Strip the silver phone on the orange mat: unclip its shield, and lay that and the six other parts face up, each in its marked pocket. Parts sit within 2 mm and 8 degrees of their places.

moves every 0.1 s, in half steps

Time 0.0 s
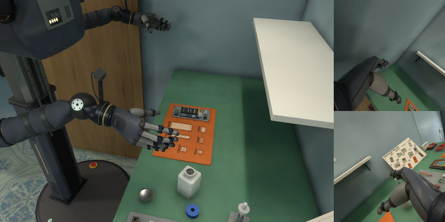C538 R502606378588531535540490409096t515488623i521606624m504606625r487607622l472604602e373615372 L495599544568532434430503429096t515512623i521394624m504394625r487393622l472396602e373595525

hold
Lm500502500
Li498500500m500519499r500511501l500502501
Li496500500m500544485r500542494l502524507
Li495500500m502555462r502563467l506554496
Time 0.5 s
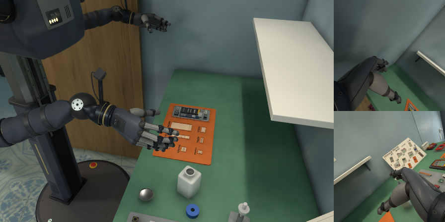C538 R502606378588531535540490409096t515488623i521606624m504606625r487607622l472604602e373615372 L495599544568532434430503429086t515512623i518395624m504428617r487424620l473411608e373595525

Lm502540457r503550448l507561468
Li498500500m502517469l505538455
Ll501511465
Lm500501494l500500486
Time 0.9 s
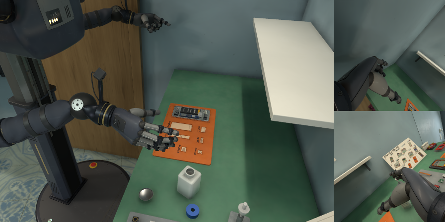C538 R502606378588531535540490409096t515488623i521606624m504606625r487607622l472604602e373615372 L495599544568532434430503429072t515512623i515395624m506456578r490460571l478462564e373595525

Lm500500496r500500495l501500495
Rt507504501i500503499m500501500 Ll501499497
Rt537527501i501509496m500509499r500504499 Ll500499497
Rt558557487i503525486m500522495r499513495l497504497 Ll500499499
